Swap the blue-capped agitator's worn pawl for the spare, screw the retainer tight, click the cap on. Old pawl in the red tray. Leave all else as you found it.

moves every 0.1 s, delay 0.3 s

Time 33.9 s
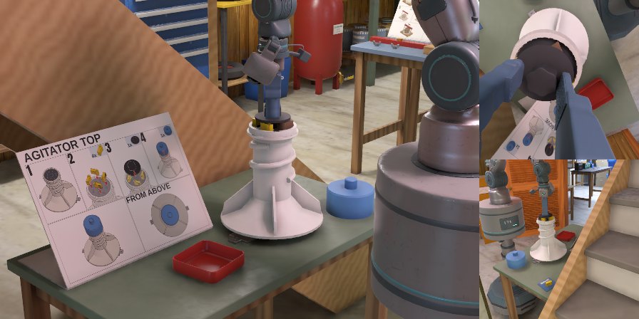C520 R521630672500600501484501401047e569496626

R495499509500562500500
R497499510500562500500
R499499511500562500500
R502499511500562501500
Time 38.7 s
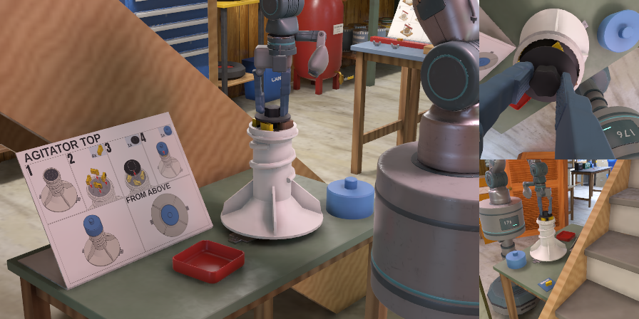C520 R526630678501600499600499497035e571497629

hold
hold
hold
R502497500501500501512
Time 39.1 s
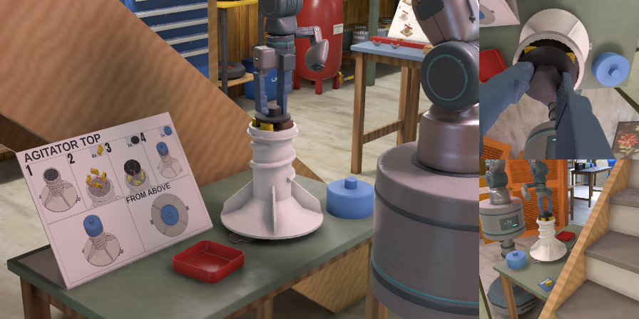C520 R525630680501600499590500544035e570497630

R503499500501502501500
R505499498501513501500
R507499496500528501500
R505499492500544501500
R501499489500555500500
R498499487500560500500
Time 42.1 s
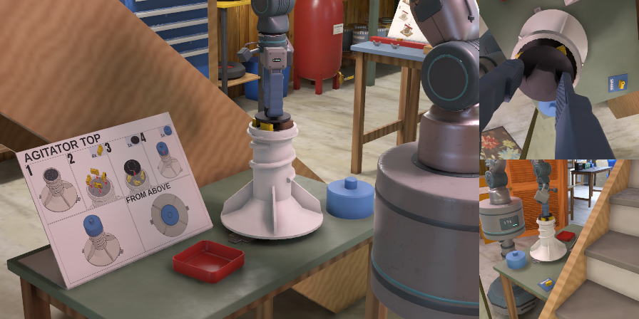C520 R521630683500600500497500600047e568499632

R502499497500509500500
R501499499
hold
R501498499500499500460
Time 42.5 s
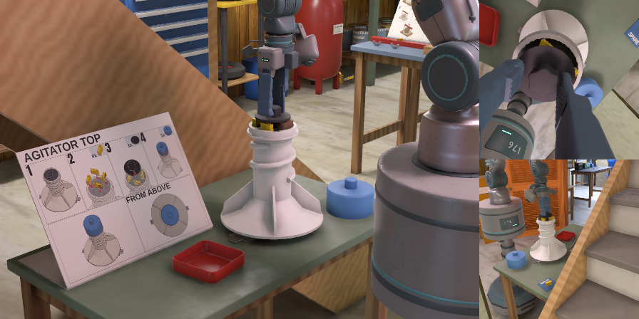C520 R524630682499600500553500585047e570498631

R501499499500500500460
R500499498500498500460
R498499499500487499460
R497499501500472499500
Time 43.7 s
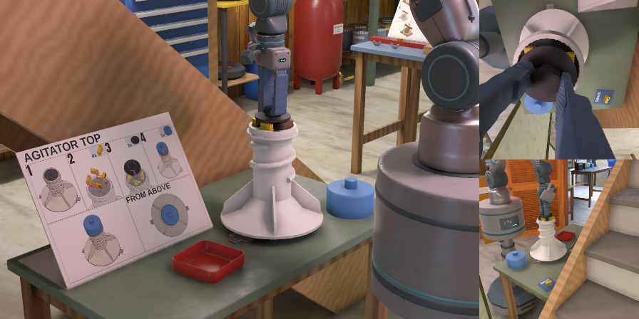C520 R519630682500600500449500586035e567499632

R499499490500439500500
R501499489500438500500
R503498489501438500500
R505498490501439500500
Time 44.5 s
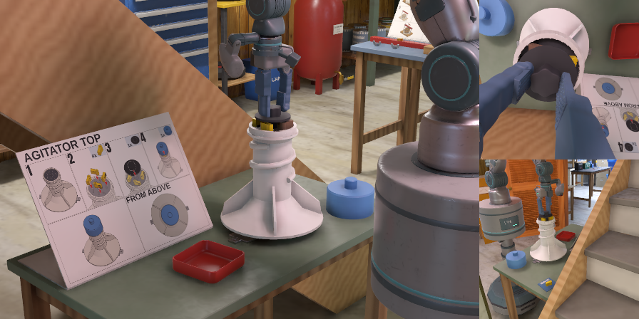C520 R518630675500600500424500435035e567498628

R511498499501439499500
R511498501501438499500
R510498503501438500500
R509498505501438500500
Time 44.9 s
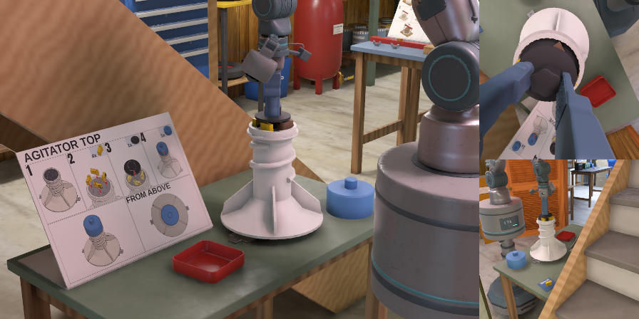C520 R521630673500600499501499400035e569497627

R508497506502438500500
R506497508502439500500
R504497509502439500500
R502497509502440501500
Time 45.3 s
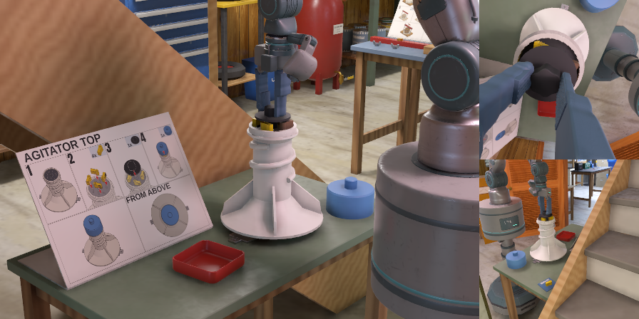C520 R525629675500600499578499437035e571496627

R500497508501448501500
R500496506501459501500
R500496503501476501500
hold
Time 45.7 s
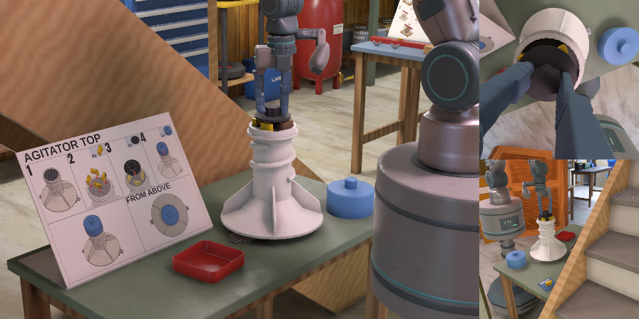C520 R526629678501600499599499517035e571497629

hold
hold
R502498500501500501512
R503499500501502501500
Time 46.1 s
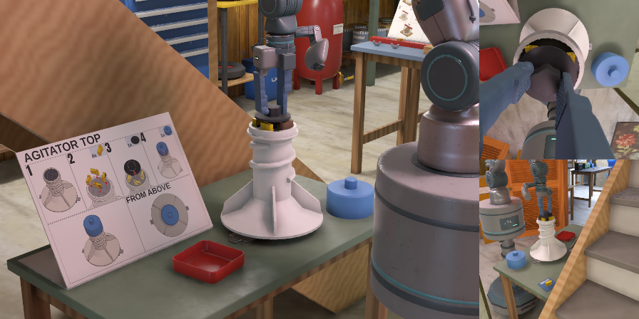C520 R526629680501600499589500545035e570497630

R505499499501513501500
R506499497500527501500
R505499492500541501500
R502499489500552500500
R499499488500557500500
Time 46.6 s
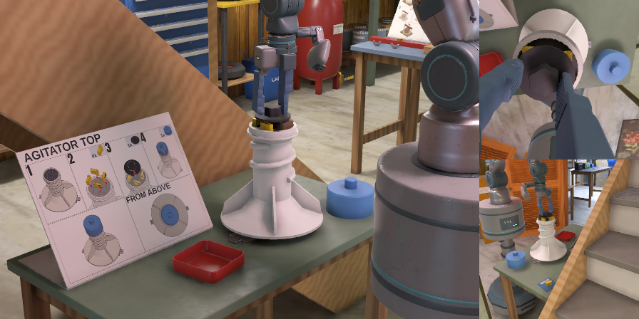C520 R527629680500600500594500534047e571497630

R497499489500558500500
R495499490500558500500
R493499491499559501500
R492499492499559501500
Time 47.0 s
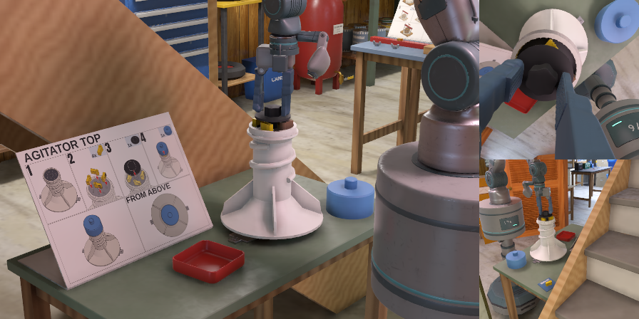C520 R527629676500600500593500463047e572496628

R491499495500558501500
R490499497500558500500
R489499499499559500500
R490499502499559501500
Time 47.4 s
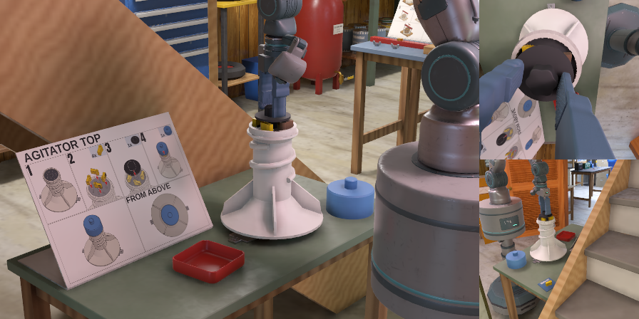C520 R524629673500600500536500407047e571496626

R491499504500558501500
R492498506500558501500
R493498507500558500500
R495499509500558500500
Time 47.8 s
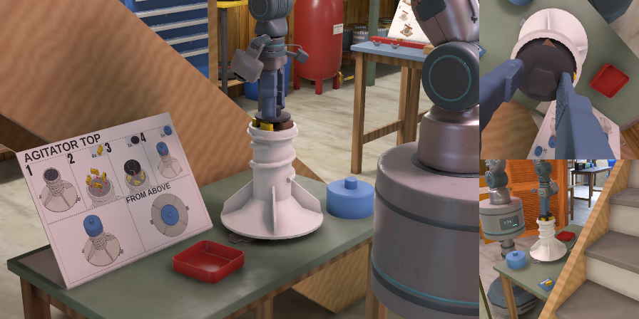C520 R519630673500600500456500410047e568497627

R498499510500558500500
R500499511500559501500
R502498510500559501500
R505499510500558500500
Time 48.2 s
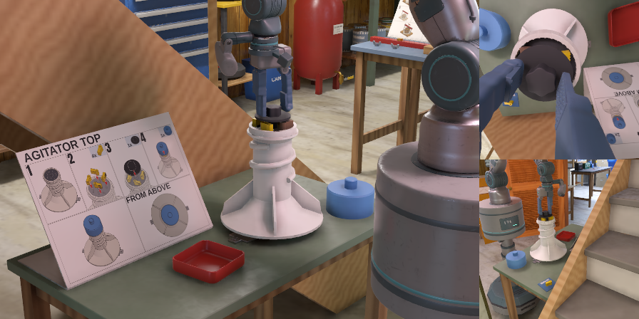C520 R516630676501600500404500471047e566499629

R506499509501556500500
R508499506501549500500
R508498502500539500500
R506498501500522500500
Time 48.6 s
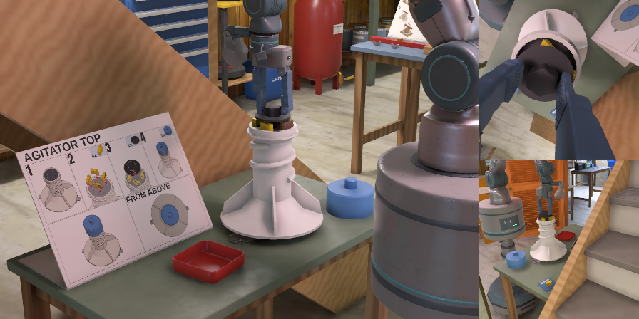C520 R517630681500600499414500551047e566500631

R502499500500508500500
hold
hold
R502499499500500500460
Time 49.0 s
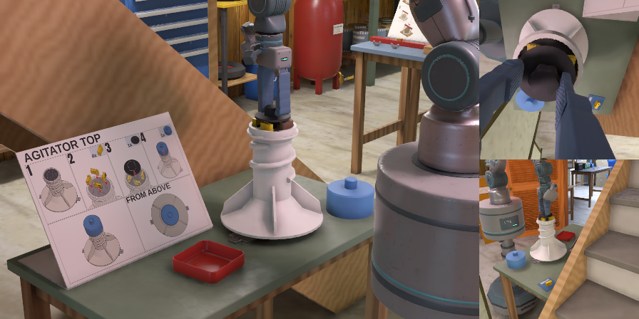C520 R519629682500600500446500584047e567500631

R502499498500498500460
R501499497500488500460
R498498496501474500463
R497498494500459500500
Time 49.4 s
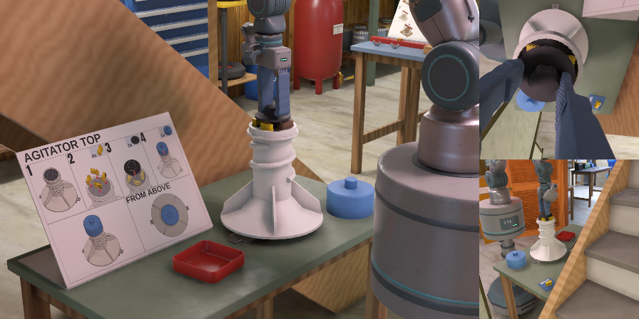C520 R519630682500600500446500584041e567500632

R497498492500448500500
R498498491500443500500
R499498490500443500500
R501498490500443500500
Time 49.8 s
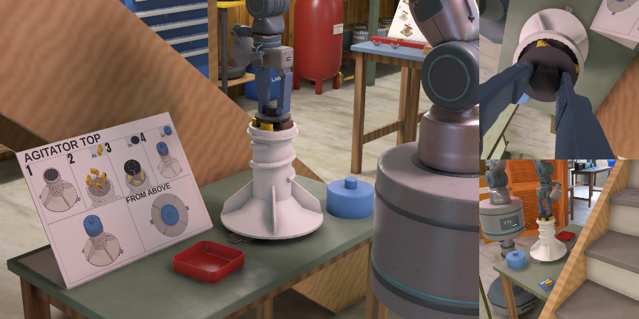C520 R518630680500600500416500554036e567499631

R503498490500442500500
R505498491501442500500
R506498492501443500500
R508498493501443499500
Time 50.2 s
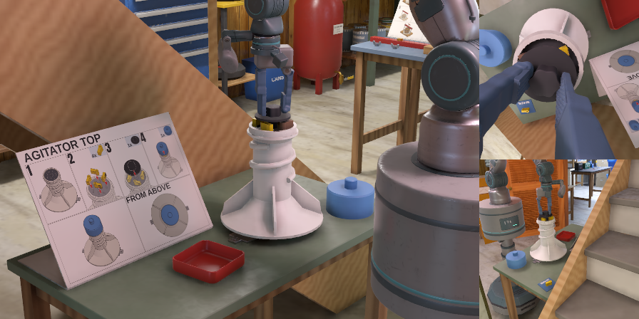C520 R517630677500600500403500476036e567499629

R509498494500442499500
R510497496501442499500
R510497498501442499500
R510497500501443499500
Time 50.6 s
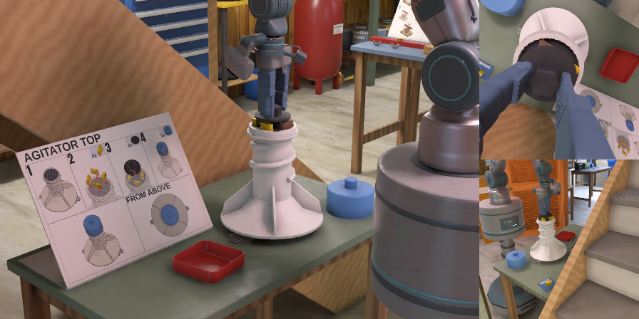C520 R519629674499600500451499413036e568497627

R510496502502444499500
R508496502502451500500
R506498502500462500500
R504499502500478500500
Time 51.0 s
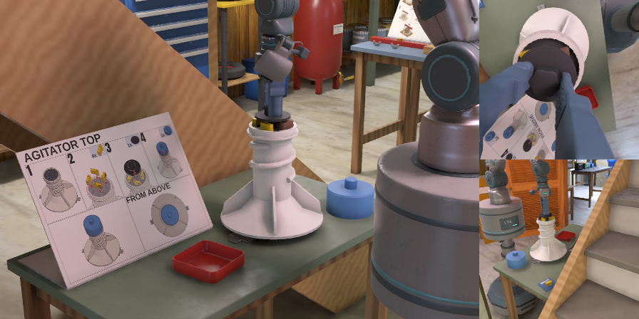C520 R523629674500600499529499404036e570496627

hold
hold
hold
hold
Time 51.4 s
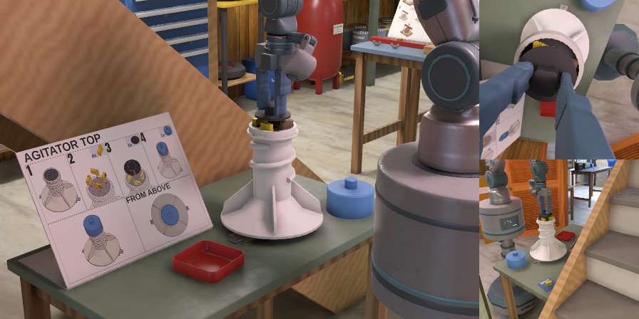C520 R525629674500600500569500428036e571496627

R501497500
R501491500
R501484501500502500500
R503483510500509500500
R506487521500518500500
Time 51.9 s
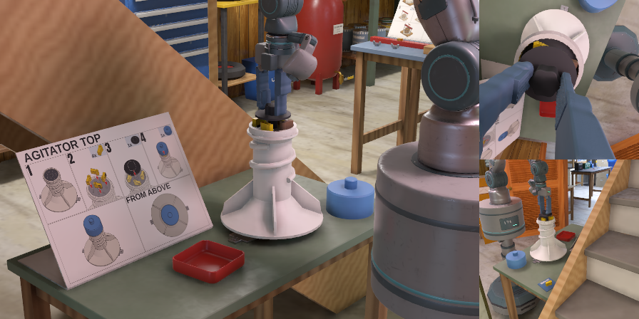C520 R525628674500600500569500427036e571496627

R510496536500530500500
R512505545500540500500
R512513547500545500500
R511519543500546500500
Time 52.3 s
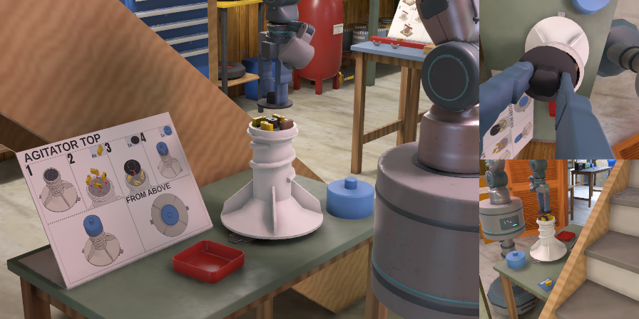C520 R526623680500600500555500417036e573495626

R510524538501545500500
R509528534501545500500
R508532530501544500500
R507536527501543500500
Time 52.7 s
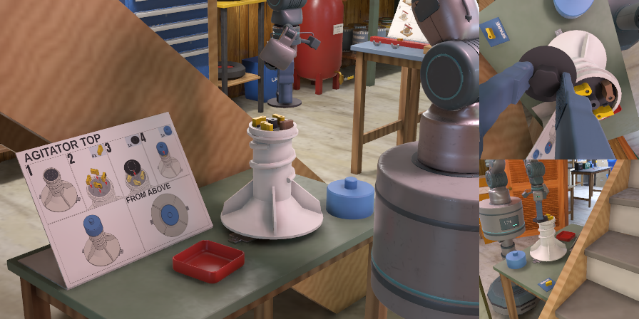C520 R530629699500600499495499400036e572501638

R506540525501543500500
R506544523501542500500
R506551520501539500500
R505556517501534500500
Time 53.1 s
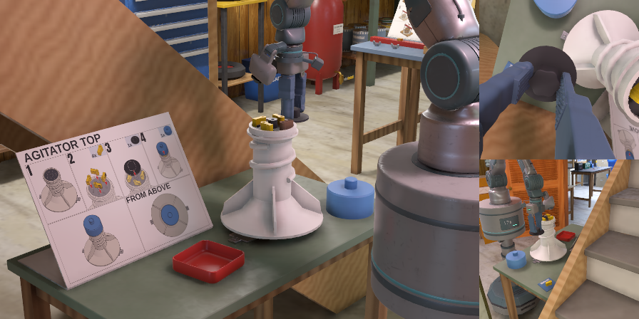C520 R533643711500600499438499422036e569511651

R503559514502522501500
R502558510502509501500
R502555506
R501549503501500500500
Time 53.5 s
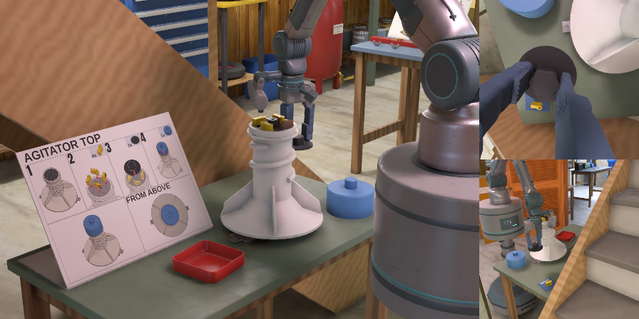C520 R535665720501600499407500463036e566526664

R501540501
R500531499
R500521499
R500514499
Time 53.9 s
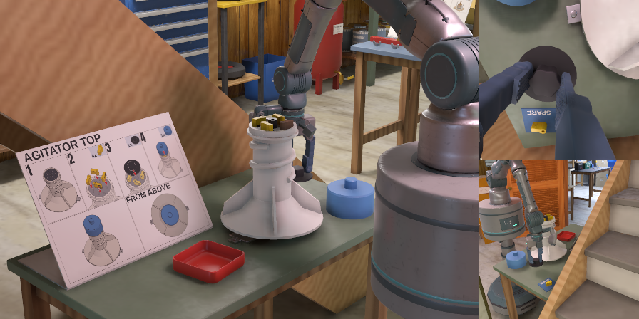C520 R536687723500600499406500467036e562543673

hold
hold
hold
R501500499500500500510
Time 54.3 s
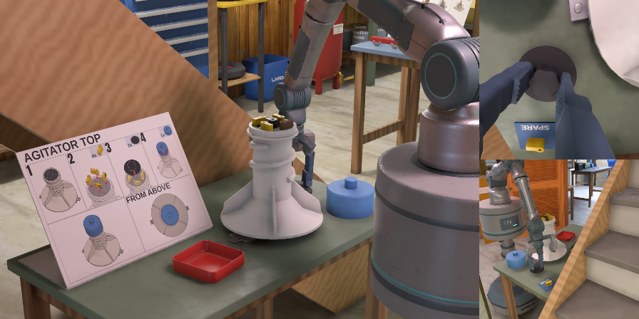C520 R536696723500600500406500467036e561551676

R501500499500500500505
hold
hold
hold
hold
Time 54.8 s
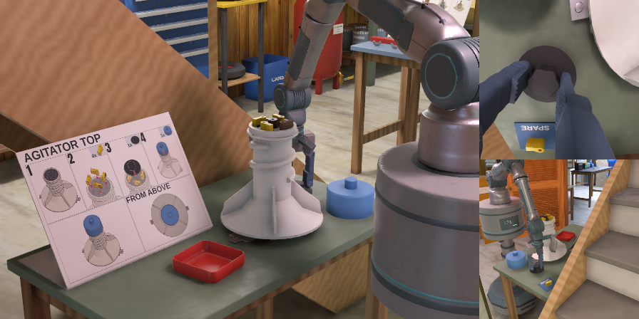C520 R536696723500600500406500467046e561551676

hold
R499499499
R497497498
R498491498
R499484499
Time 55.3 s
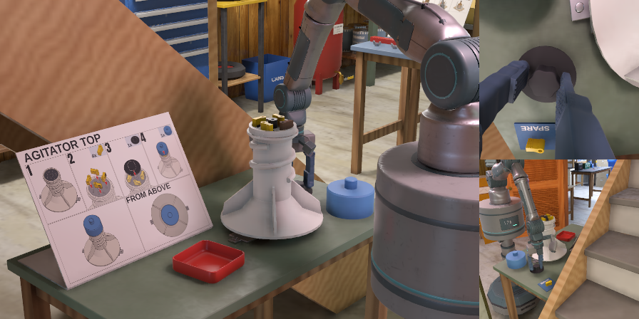C520 R536696723500600500406500467041e561551676

R500478500
R500473499
R500464498500499500500
R500455496500498500500
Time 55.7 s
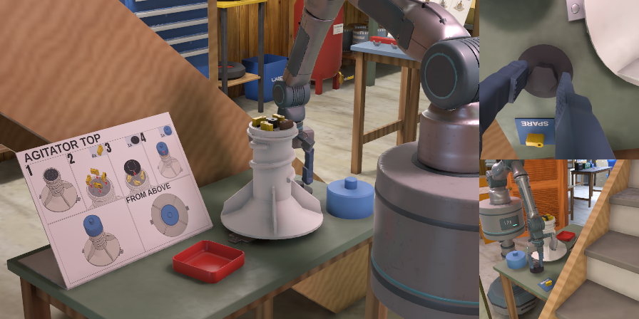C520 R535692722500600500406500467041e561549675

R499445494500497500500
R499440491499497500500
R498438487499496500500
R497440483499495500500
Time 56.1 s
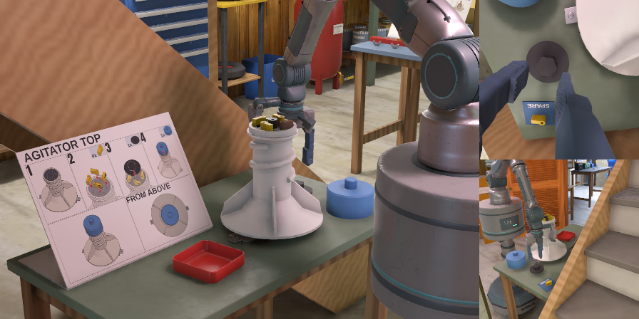C520 R535677722500600501406500465041e563538671

R495441478500494500500
R495443472500493499500
R494448465499491499500
R492454459499490500500
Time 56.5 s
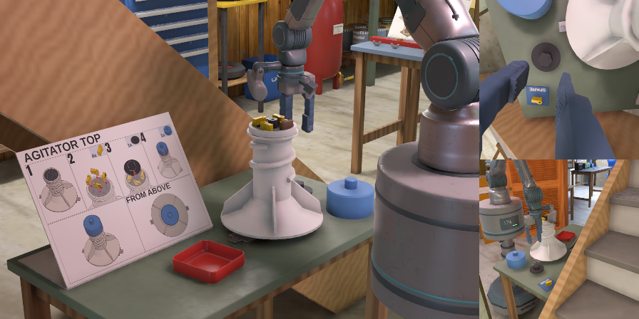C520 R534652716499600500409500459041e567521660

R490462452499490500500
R490469447499489500500
R490480446499488500500
R490490448499488500500
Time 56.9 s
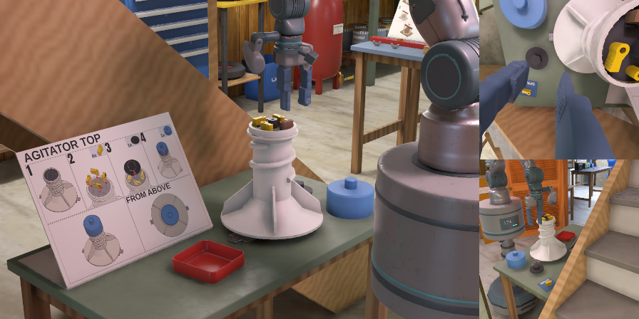C520 R531632702500600501414500448041e571505645

R491499455499490500500
R493505464499492500500
R496508475499494500500
R498509484499496500500
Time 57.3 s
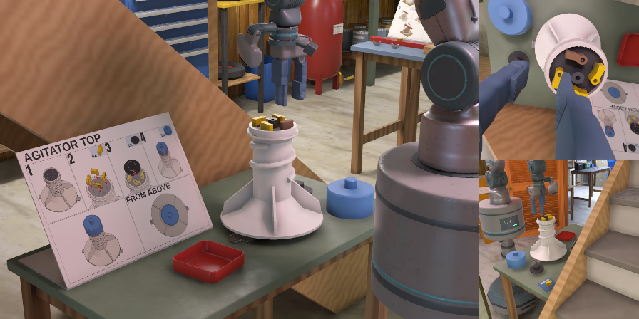C520 R527625681500600501424500435041e573496629

R499506493
hold
hold
hold
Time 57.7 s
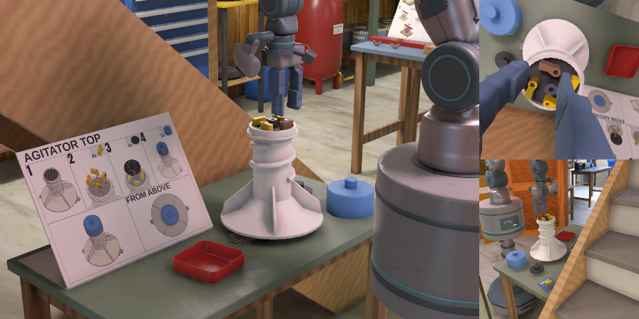C520 R525629672500600500429500430041e572495625

R502503499
R502509499
R501513500500499500500
R500514500
R501512500
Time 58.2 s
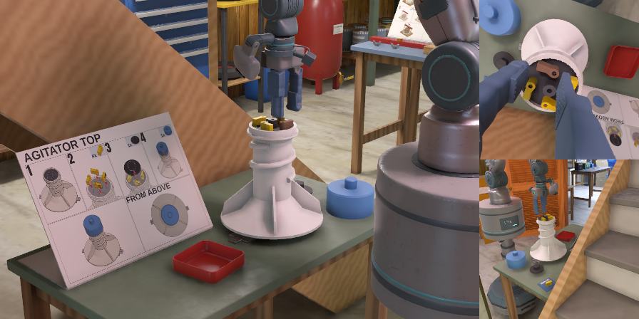C520 R525629672500600500429500430041e571495626

R501509499
hold
hold
hold
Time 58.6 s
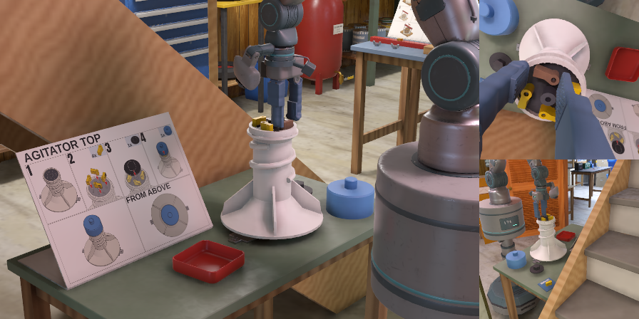C520 R525635672500600500430500429041e568498628

R501499500500500500487
hold
hold
hold
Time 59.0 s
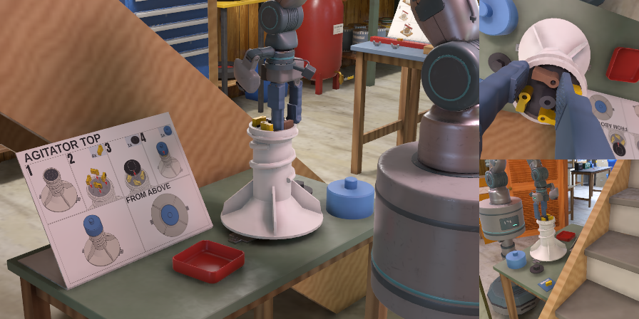C520 R525637671500600500430500429041e568498629

R501497499
R501491499
R500484499
R500478498
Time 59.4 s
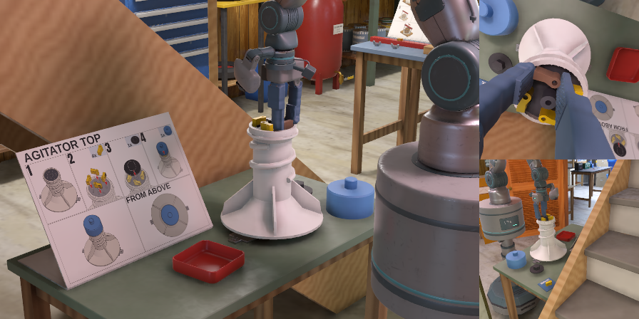C520 R525637672500600500430500429033e568498629

R498475495500499500500
R490478485500496500500
R481485474500492500500
R473499463500488500500
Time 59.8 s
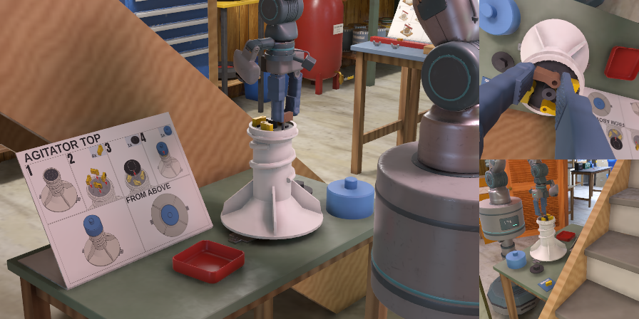C520 R525630671500600500430500429033e570496626

R468511456500486500500
R466522453500485501500
R466528454499485501500
R468534457499486501500
